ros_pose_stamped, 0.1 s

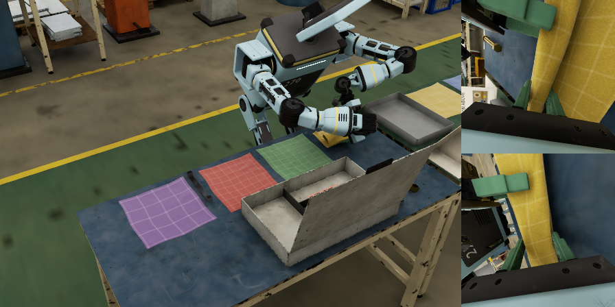R 451 -24 42, -70 9 -71, 71 0 -71, 54. L 439 75 33, 70 -10 -70, -71 2 -71, 28. Base. Camera 1695 -1349 1272, -68 41 -61, 52 85 -1
right_pose: {position: {x: 0.4515, y: -0.0245, z: 0.0419}, orientation: {x: -0.666, y: -0.639, z: 0.241, w: 0.299}}
right_gripper: {position: 0.0545}
left_pose: {position: {x: 0.4389, y: 0.0751, z: 0.0326}, orientation: {x: -0.632, y: 0.673, z: -0.299, w: 0.242}}
left_gripper: {position: 0.0278}
base: {forward: 0.0000, left: 0.0000, turn_left: 0.000}

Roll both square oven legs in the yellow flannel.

right_pose: {position: {x: 0.4512, y: -0.0243, z: 0.0407}, orientation: {x: -0.665, y: -0.640, z: 0.241, w: 0.300}}
right_gripper: {position: 0.0525}
left_pose: {position: {x: 0.4400, y: 0.0750, z: 0.0323}, orientation: {x: -0.634, y: 0.671, z: -0.299, w: 0.241}}
left_gripper: {position: 0.0189}
base: {forward: 0.0000, left: -0.0001, turn_left: 0.000}
